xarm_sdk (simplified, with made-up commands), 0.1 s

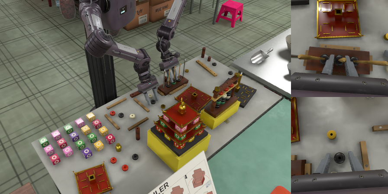R 448 -236 836, 47 -17 -87, -34 -94 0, 46. L 482 -48 875, 47 -17 -87, -35 -94 0, 27. Base. Camera 933 -1152 1812, -37 64 -67, 86 50 0
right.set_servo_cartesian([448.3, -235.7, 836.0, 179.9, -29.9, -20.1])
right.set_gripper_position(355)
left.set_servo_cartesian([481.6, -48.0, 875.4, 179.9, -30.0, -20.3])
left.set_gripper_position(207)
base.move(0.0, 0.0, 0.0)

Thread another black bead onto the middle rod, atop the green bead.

right.set_servo_cartesian([448.5, -235.7, 836.1, 179.9, -29.9, -20.1])
right.set_gripper_position(46)
left.set_servo_cartesian([481.5, -47.9, 875.5, 179.9, -30.0, -20.3])
left.set_gripper_position(323)
base.move(0.1, 0.0, 0.0)
